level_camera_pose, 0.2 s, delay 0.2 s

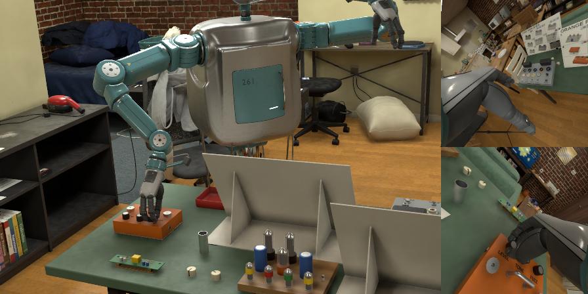R -241 739 1644, 0 100 0, -40 0 -92, 13, tips 16 34 123, 24 61 124, 6 62 124. L 515 314 1960, 0 100 0, -41 0 91, 96, tips 15 12 123, 21 -106 124, 4 -106 125. Base. Camera 807, -2 31 95, 100 6 0
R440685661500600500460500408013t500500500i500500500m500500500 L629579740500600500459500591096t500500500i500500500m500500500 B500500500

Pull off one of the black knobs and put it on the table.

R440676661500600500460500408000t500513496i499494498m500492497
